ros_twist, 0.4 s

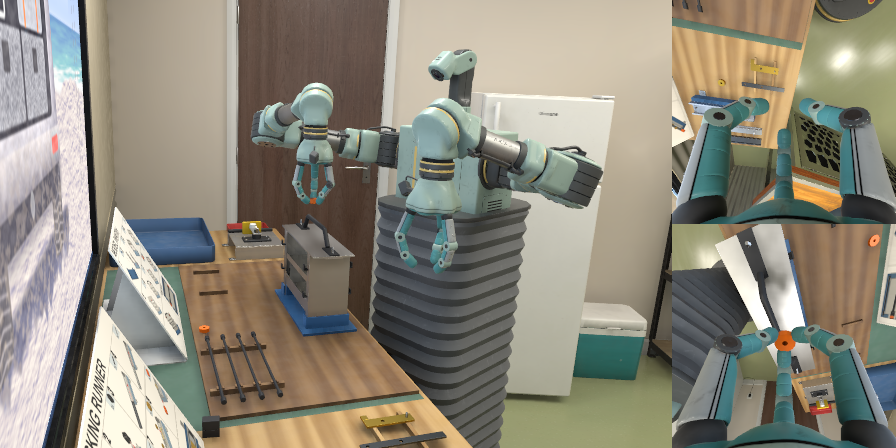R 402 -148 328, 0 0 -100, 31 -95 0, 19, tips 0 -16 146, 16 9 146, -16 9 146. L 547 337 313, 0 0 -100, -97 -26 0, 41, tips 0 29 147, 24 -14 147, -25 -14 147. Base. Camera 1352 944 611, -67 -71 -23, -73 68 4

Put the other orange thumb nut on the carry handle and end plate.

right_twist: {linear: {x: 0.000, y: 0.000, z: 0.000}, angular: {x: 0.00, y: 0.00, z: 0.00}}
right_gripper: {position: 0.004}
right_thumb: {thumb_x: 0.000, thumb_y: 0.000, thumb_z: 0.000}
right_index: {index_x: 0.000, index_y: 0.000, index_z: 0.000}
right_middle: {middle_x: 0.000, middle_y: 0.000, middle_z: 0.000}
left_twist: {linear: {x: 0.000, y: 0.000, z: 0.000}, angular: {x: 0.00, y: 0.00, z: 0.00}}
left_gripper: {position: 0.041}
left_thumb: {thumb_x: 0.000, thumb_y: 0.000, thumb_z: 0.000}
left_index: {index_x: 0.000, index_y: 0.000, index_z: 0.000}
left_middle: {middle_x: 0.000, middle_y: 0.000, middle_z: 0.000}
cmd_vel: {linear: {x: 0.004, y: 0.033}, angular: {z: -0.481}}
